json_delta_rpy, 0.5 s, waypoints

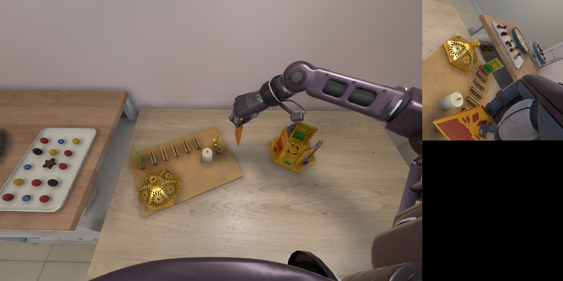R 474 -89 208, 22 11 -97, -20 98 7, 0, tips 13 33 104, 20 45 105, 6 45 105, -8 36 47, -18 35 43. Base. Head 0 56. Camera 122 -3 632, 56 0 -83, 0 -100 0

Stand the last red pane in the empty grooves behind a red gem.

{"arm": {"position": {"x": 12.3, "y": -186.8, "z": 29.7}, "rotation": {"roll": -0.1, "pitch": -0.2, "yaw": -6.5}, "thumb": {"thumb_x": 1.6, "thumb_y": 11.1, "thumb_z": -3.8}, "index": {"index_x": -1.4, "index_y": -5.3, "index_z": -2.3}, "middle": {"middle_x": -1.0, "middle_y": -5.4, "middle_z": -2.7}, "ring": {"ring_x": -0.1, "ring_y": -0.3, "ring_z": 0.2}, "little": {"little_x": 0.2, "little_y": 0.0, "little_z": -0.1}}, "base": {"forward": 0.1, "left": -0.1, "turn_left": 0.0}}
